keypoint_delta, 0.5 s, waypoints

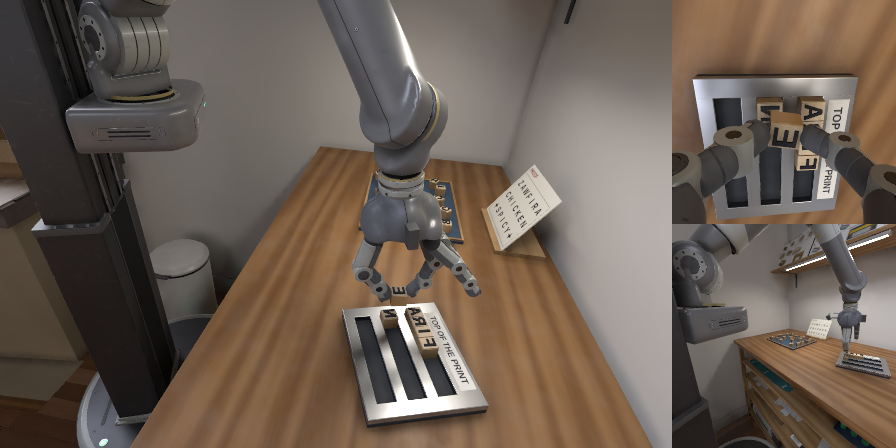R 119 392 447, 12 99 1, 99 -12 12, 22, tips 0 -23 176, 30 111 168, 0 23 178, -30 110 168. Base. Camera 484, 3 53 85, 100 -5 0

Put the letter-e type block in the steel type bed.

R495518471517498502487501505t500503499i500500500m500495498r500500500 B501500501
